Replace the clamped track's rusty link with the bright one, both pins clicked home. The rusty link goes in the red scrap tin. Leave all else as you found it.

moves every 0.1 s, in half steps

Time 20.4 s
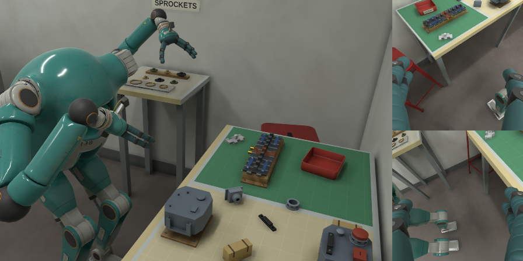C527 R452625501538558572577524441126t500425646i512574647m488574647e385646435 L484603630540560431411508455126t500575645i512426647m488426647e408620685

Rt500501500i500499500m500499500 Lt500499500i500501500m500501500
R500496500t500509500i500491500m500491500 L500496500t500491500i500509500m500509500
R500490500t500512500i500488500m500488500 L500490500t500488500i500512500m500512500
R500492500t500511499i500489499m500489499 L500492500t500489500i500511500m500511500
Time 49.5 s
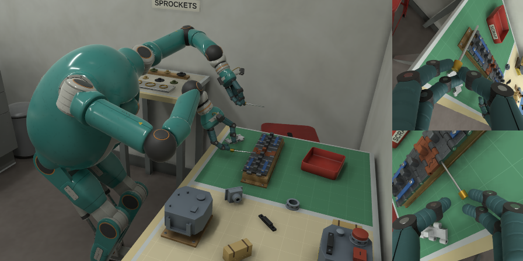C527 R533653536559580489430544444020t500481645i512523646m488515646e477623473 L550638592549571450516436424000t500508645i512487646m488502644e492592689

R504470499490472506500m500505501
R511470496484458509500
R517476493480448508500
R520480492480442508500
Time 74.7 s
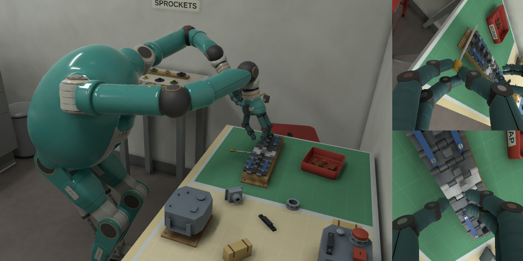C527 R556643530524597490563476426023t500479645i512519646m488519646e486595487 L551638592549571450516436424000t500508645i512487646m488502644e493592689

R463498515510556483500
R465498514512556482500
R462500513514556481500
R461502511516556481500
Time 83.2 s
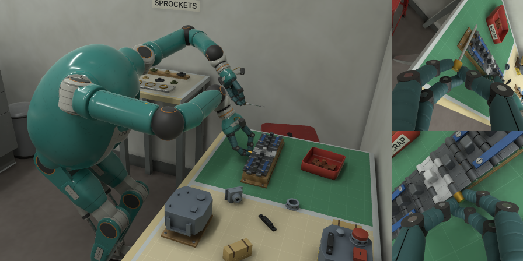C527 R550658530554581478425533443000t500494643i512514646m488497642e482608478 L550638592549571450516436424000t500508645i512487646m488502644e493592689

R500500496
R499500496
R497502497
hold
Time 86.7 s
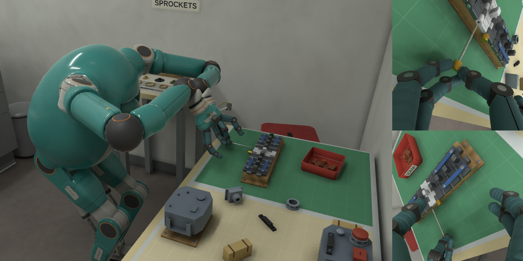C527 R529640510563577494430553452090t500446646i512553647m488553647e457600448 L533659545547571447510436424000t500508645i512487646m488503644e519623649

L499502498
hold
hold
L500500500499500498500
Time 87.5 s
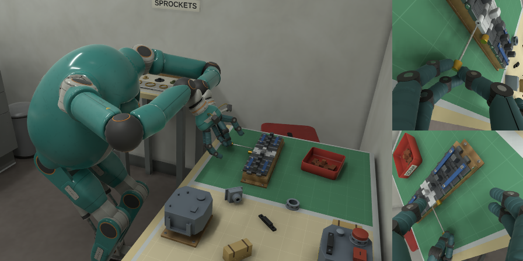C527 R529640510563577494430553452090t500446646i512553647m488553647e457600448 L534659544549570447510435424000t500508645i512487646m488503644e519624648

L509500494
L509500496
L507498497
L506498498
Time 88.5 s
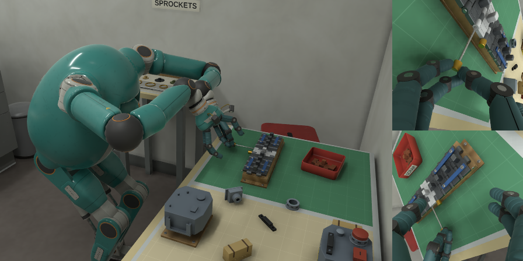C527 R529640511563577494430553452090t500446646i512553647m488553647e457600448 L536659543549569447511435425000t500508645i512487646m488503644e519624647

L509500496
L514500492
L518498491
L519498493
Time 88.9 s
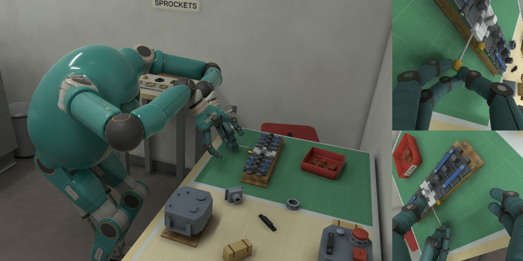C527 R529640510563577494430553452090t500446646i512553647m488553647e457600448 L539659542549569447511435425000t500508645i512487646m488503644e520624646

L519500493
L515500494
L513500495
L513498495
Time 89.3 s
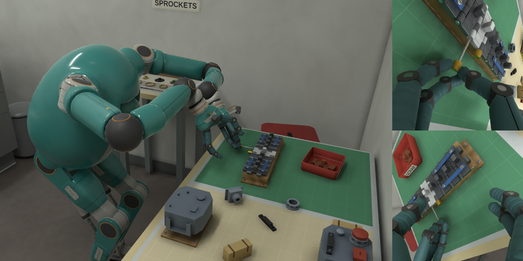C527 R529640511563577494430553452090t500446646i512553647m488553647e457600448 L542659541549569447511435425000t500508645i512486646m488502644e520624645

L513500495
R500500500 L512500493
L512500493t500487494m500506497
L515500494t500484492i500519492m500509495
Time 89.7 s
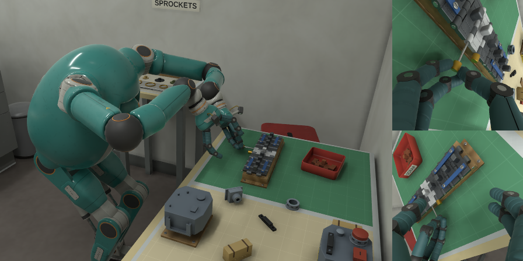C527 R529640511563577494430553452090t500446646i512553647m488553647e457600448 L544659540549569447511435425000t500508645i512486646m488502644e520624644

L517500493t500481490i500521490m500511494
L519500493t500479488i500524489m500513493
L517500493t500476486i500526487m500515491
L517500493t500474483i500528485m500516489e504490494
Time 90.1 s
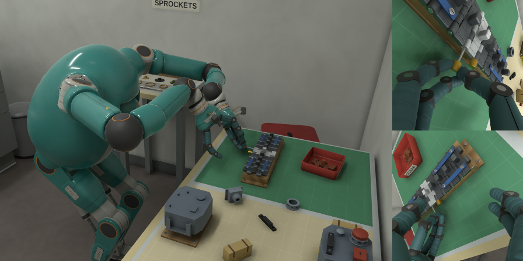C527 R529640511563577494430553452090t500446646i512553647m488553647e457600448 L547659538549569447511435425000t500507645i512486646m488504643e520624643

L517500493t500474484e504490494
L517498493i500529485e502496495
L517500493
L517500493
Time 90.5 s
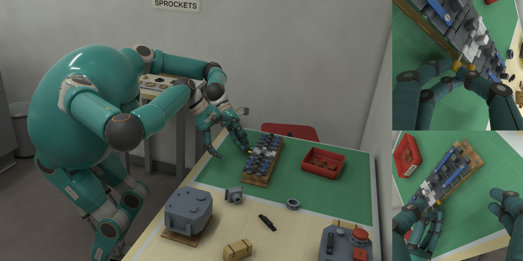C527 R529640511563577494430553452090t500446646i512553647m488553647e457600448 L550659537549569447511435425000t500506644i512486646m488505643e521622642

L517500493
L517500493
L517500493
L516500491
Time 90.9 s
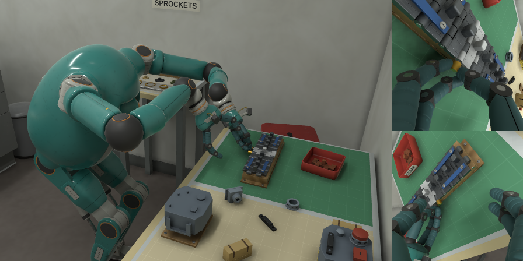C527 R529640511563577494430553452090t500446646i512553647m488553647e457600448 L552659537549569447511435425000t500506644i512486646m488505643e521622641

L514498492
L515500494
L517500493t500477485m500515490
L517500493
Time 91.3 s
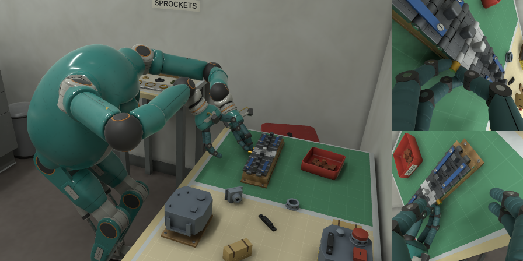C527 R529640511563577494430553452090t500446646i512553647m488553647e457600448 L553659536549570447511435425000t500505644i512485646m488504643e521622641

Lt500475483i500528488
hold
hold
hold
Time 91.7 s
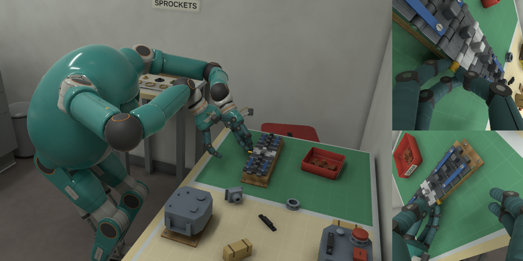C527 R529640511563577494430553452090t500446646i512553647m488553647e457600448 L553659536549570447511435425000t500504643i512484647m488504643e521622640

L514500497
L510500498
L506502500
L503502501
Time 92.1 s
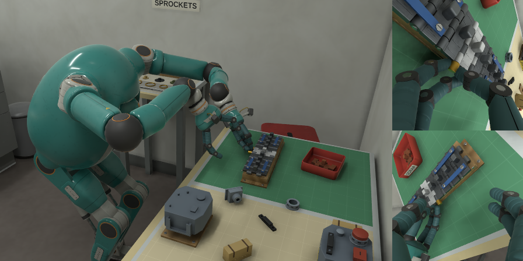C527 R529640511563577494430553452090t500446646i512553647m488553647e457600448 L553659536549569447511435425000t500504643i512484647m488504643e521622641

L499502503
L499502503
L496502501
hold
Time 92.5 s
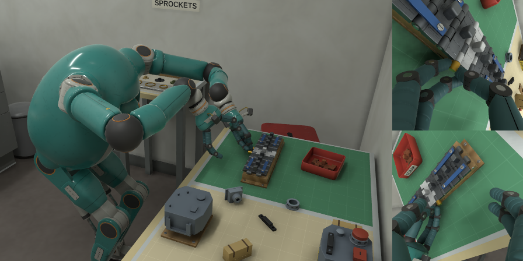C527 R529640510563577494430553452090t500446646i512553647m488553647e457600448 L553659536550569447511435425000t500504643i512484647m488504643e521623641

L498500501
hold
hold
Lt500480488i500522491m500512493
L498498501t500493497i500508498m500504498
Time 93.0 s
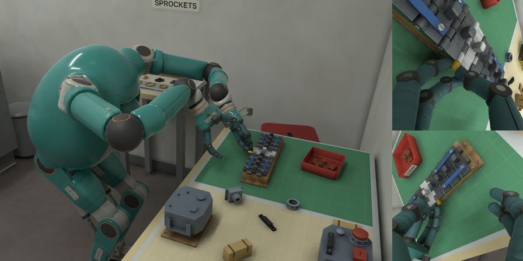C527 R529640511563577494430553452090t500446646i512553647m488553647e457600448 L553659536549569447511435425000t500505644i512484647m488504643e521623641

L497496503t500501500i500499500m500499500
L493494505t500502500i500498500m500498500
R499498498 L491490510t500502499i500497499m500498499
R498494494 L491482516t500503499i500496499m500496500
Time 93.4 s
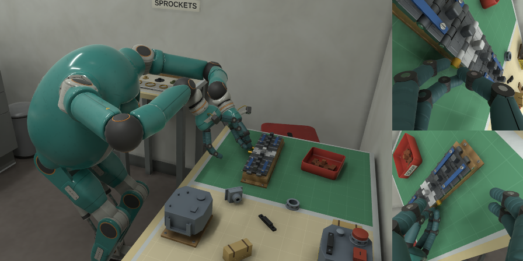C527 R529640510563577494430553452090t500446646i512553647m488553647e457600448 L551657538549569447510435425000t500508644i512481647m488502643e521622643

R496490489 L491472521t500513501i500490499m500481502
R494488485 L490464523t500522502i500483500m500471504
R493484483 L491456527t500522502i500485500m500473503
R493482481 L493450531i500492500m500481502
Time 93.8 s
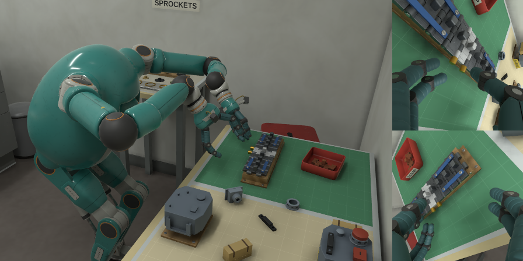C527 R528637507563577494430553452090t500446646i512553647m488553647e454599446 L549649544549569447511435425042t500530646i512466647m488475646e521618647

R493484481 L495448532t500507500i500499500e497460529
R493488483 L499448530m500495500
R496490489 L501452525i500502500
R497494493 L502458521
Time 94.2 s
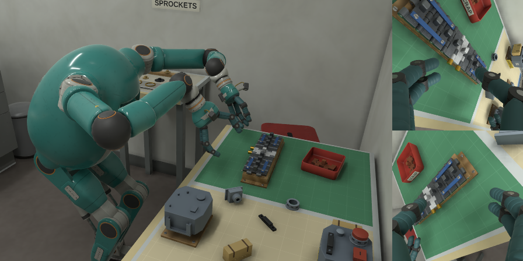C527 R526634504563577494430553452090t500446646i512553647m488553647e451597444 L549638550549569447511435425050t500534646i512466647m488468647e520610654

L501470514m500499500
L501482508
hold
L500496500
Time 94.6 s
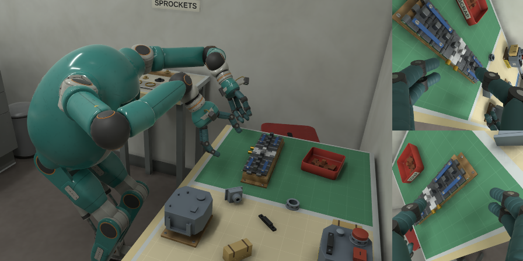C527 R526634504563577494430553452090t500446646i512553647m488553647e450597444 L549634551549569447511435425050t500534646i512467647m488467647e519607655

hold
hold
hold
hold
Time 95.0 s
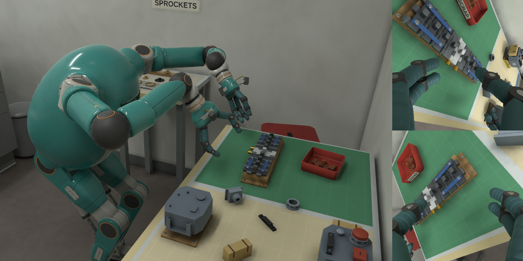C527 R526634504563577494430553452090t500446646i512553647m488553647e450597444 L549634551549569447511435425050t500534646i512467647m488467647e519607655

hold
hold
hold
hold
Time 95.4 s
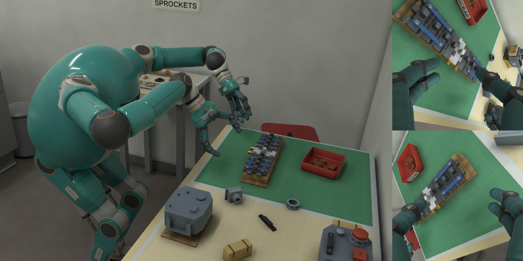C527 R526634504563577494430553452090t500446646i512553647m488553647e450597444 L549634551549569447511435425050t500534646i512467647m488467647e519607655

done
